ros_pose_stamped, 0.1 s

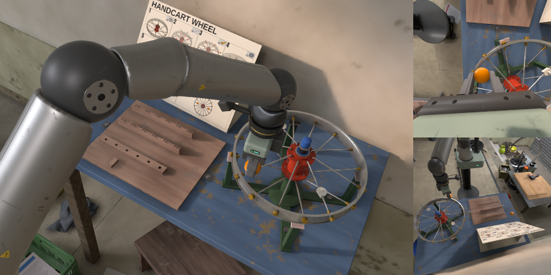R 601 -211 208, 0 0 -100, 99 14 0, 35. Camera 37 -334 916, 61 26 -75, 48 -87 9
pose: {position: {x: 0.6007, y: -0.2112, z: 0.2077}, orientation: {x: -0.654, y: -0.756, z: -0.002, w: 0.001}}
gripper: {position: 0.0346}

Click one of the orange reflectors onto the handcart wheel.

pose: {position: {x: 0.6202, y: -0.2663, z: 0.2200}, orientation: {x: -0.674, y: -0.739, z: -0.002, w: 0.002}}
gripper: {position: 0.0008}
